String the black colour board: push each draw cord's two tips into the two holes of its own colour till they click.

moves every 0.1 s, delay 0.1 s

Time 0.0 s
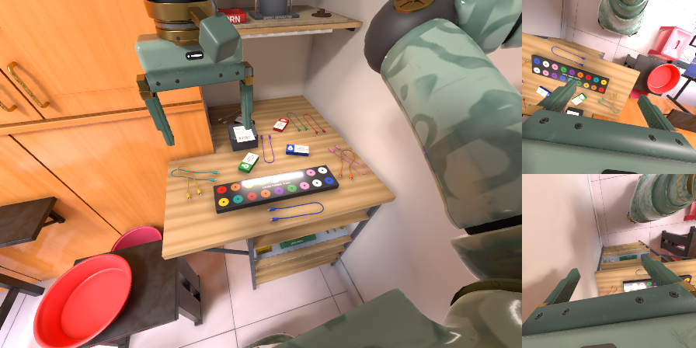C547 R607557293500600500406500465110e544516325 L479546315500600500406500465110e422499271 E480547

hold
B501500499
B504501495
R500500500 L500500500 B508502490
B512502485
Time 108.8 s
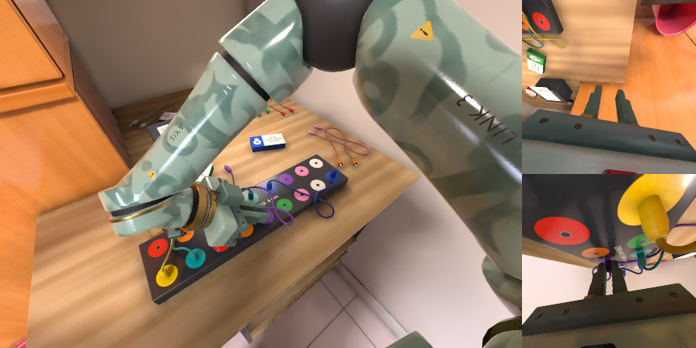C547 R501587302571563530458504590011e516507303 L410555276483587547406501465026e367533206 E480547

R501501500499499501500
R500500499
R500499499500500500500
R500498499
hold
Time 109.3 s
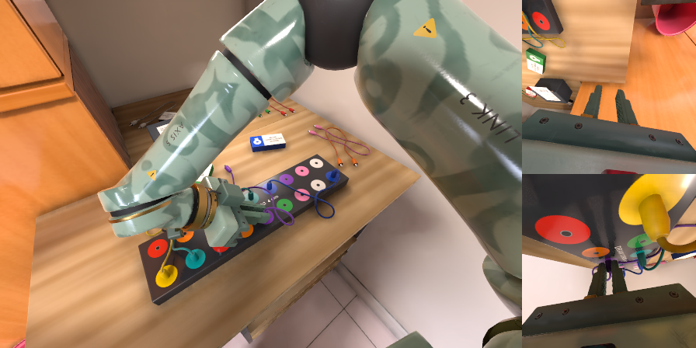C547 R501587302571564531457504590011e516506303 L410555276483587547406501465026e367532205 E480547

hold
hold
hold
R500498499501500500511
hold
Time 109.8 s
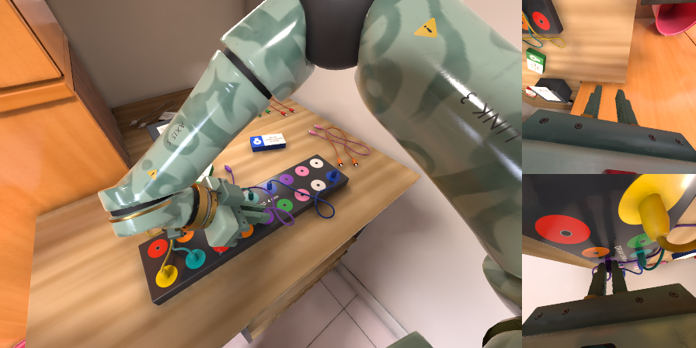C547 R501587302571564531457504590015e517506303 L410555276483587547406501465026e368532205 E480547

hold
hold
R497496499499501500504
R490490496499502502500
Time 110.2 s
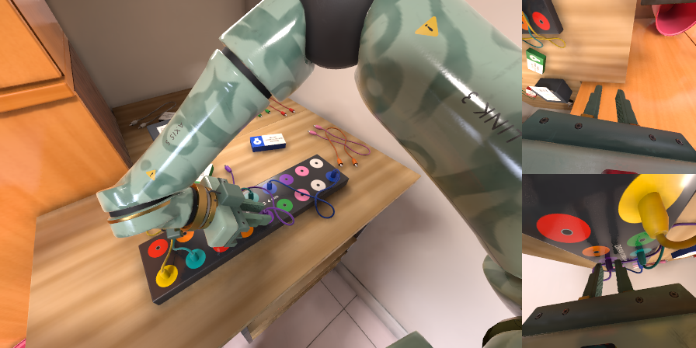C547 R501586302571564530458504590026e516506303 L410555276483587547406501465026e368532205 E480547

R486485495498505506500
R486483498496509510500
R489483504495513514500
R491482509495516518500
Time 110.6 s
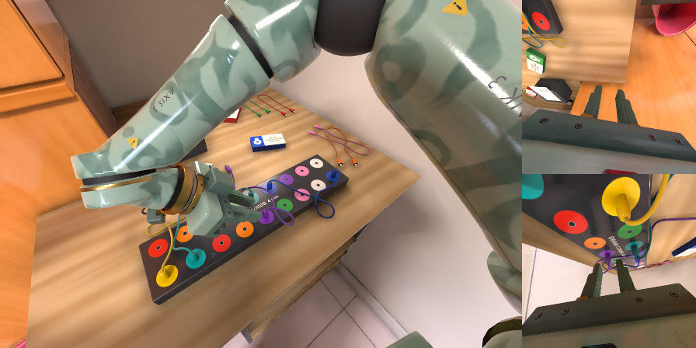C547 R495579301564574518468504595026e522503305 L410555276483587547406501465026e368533206 E480547

R492482514496517520500
R492486519497518521500
R491490522498519522500
R490493524500519523500
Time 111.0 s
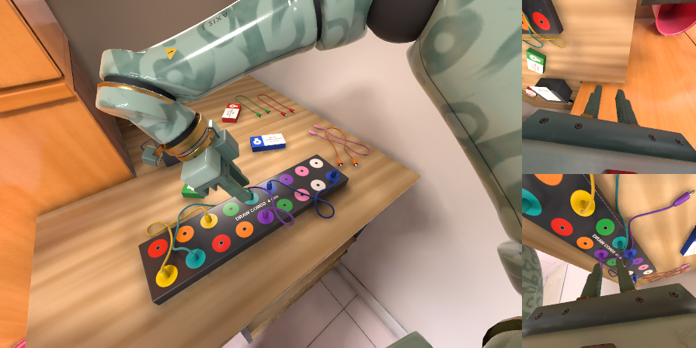C547 R491573309541591500494503600026e538504313 L410555276483587547406501465026e368533205 E480547

R490495524502519522500
R490497524503519522500
R490498525504519523500
R490499524506518522500
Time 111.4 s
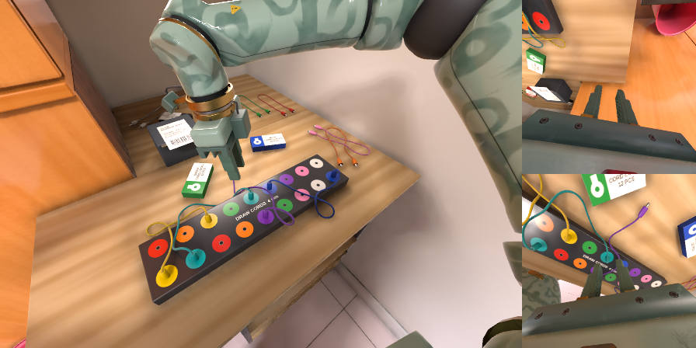C547 R486572319509600496521502598026e554510318 L410555276483587547406501465026e368533205 E480547

R490500524508519521500
R489501524509519521500
R489502523510519521500
R490504523512519520500
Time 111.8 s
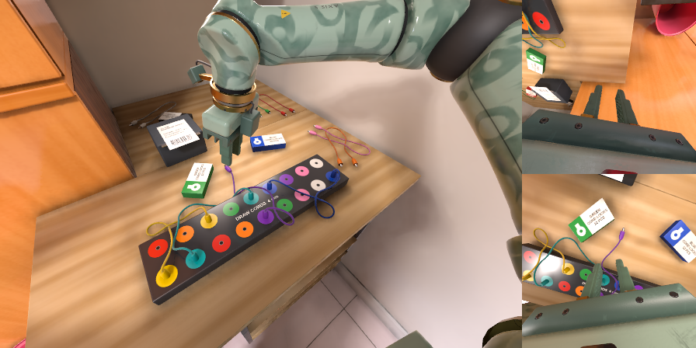C547 R481572330479597510547501588026e565518321 L410555276483587547406501465026e367533205 E480547

R491508522513518518500
R491512520514518517500
R493514515513517515500
R495516510512514512500
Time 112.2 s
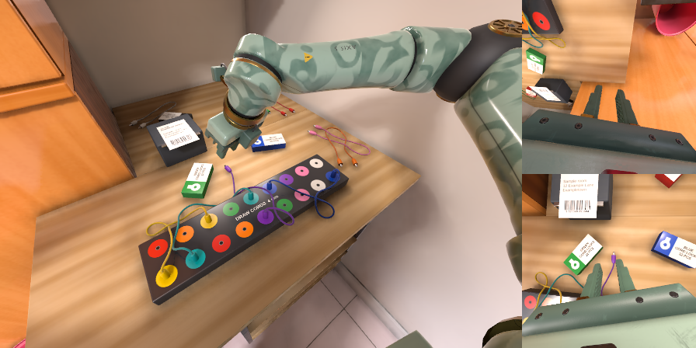C547 R478577338463586535569500572026e571525322 L410555276483587547406501465026e367532205 E480547

R497518506510510509500
R498520503506507506500
R499519501503504503500
R500517500
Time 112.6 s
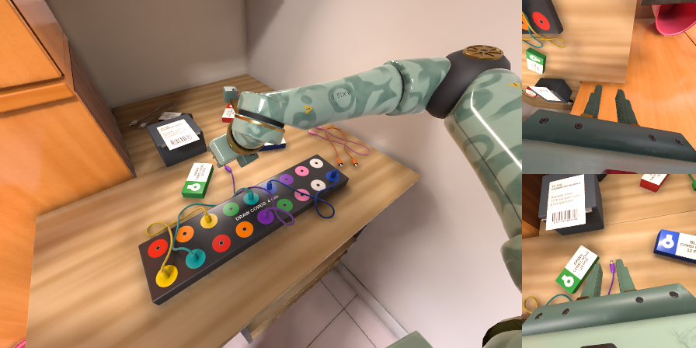C547 R477585340460578548577501564026e570532323 L410555276483587547406501465026e367532205 E480547

R500511499
hold
hold
hold
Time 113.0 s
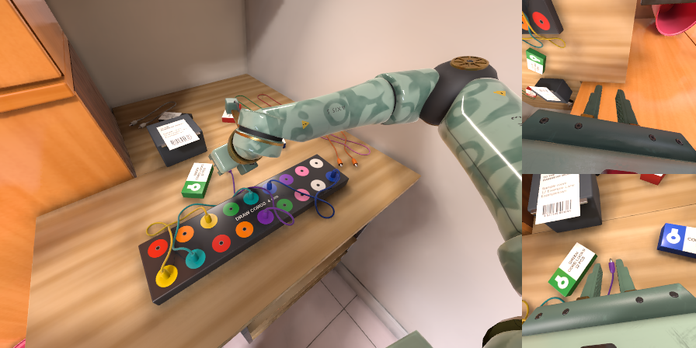C547 R477588340460578548577500564026e570533323 L410555276483587547406501465026e367532206 E480547

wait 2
R501507501501502500500
R502513502501504500500
R501514502
R501511501
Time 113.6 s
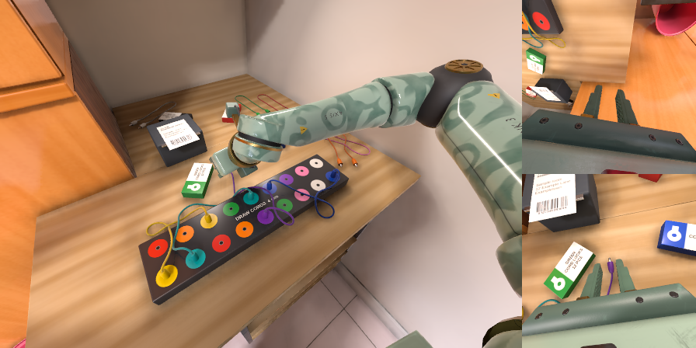C547 R477592341461577550579500561026e569536323 L410555276483587547406501465026e368533205 E480547

R501508500
R501506499
hold
R500502500500500499475
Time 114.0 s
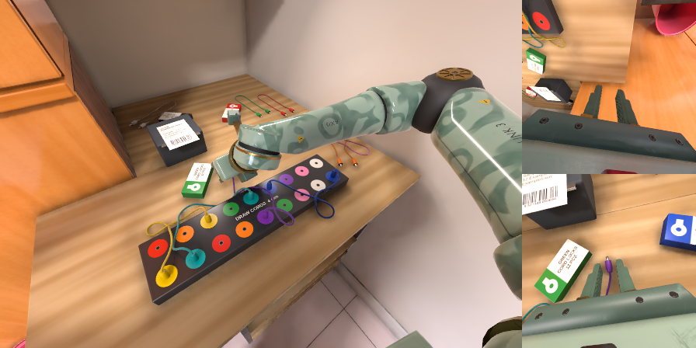C547 R477594341461577551579500561025e569538323 L410555276483587547406501465026e367533206 E480547

hold
hold
hold
hold
hold
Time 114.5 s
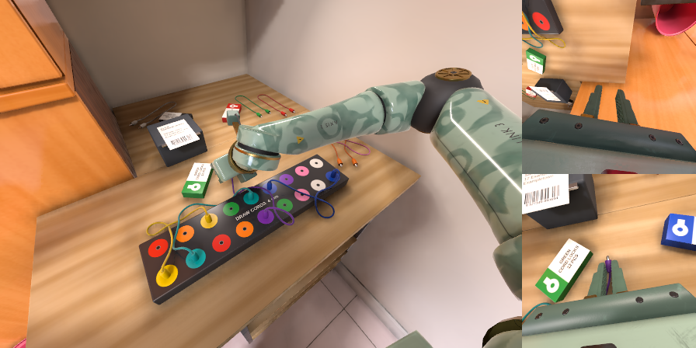C547 R477594341461577550579500561010e568537324 L410555276483587547406501465026e368533206 E480547

R504493500499501500500
R506482499499502500500
R508472497496504497500
R511467495491507492500
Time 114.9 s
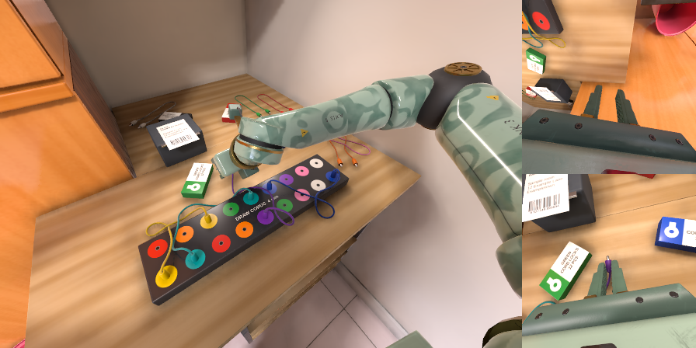C547 R479588341464579550581500559010e570533323 L410555276483587547406501465026e367532205 E480547

R515467494485511489500
R519468493481513488500
R523474491478513488500
R524480490476513489500
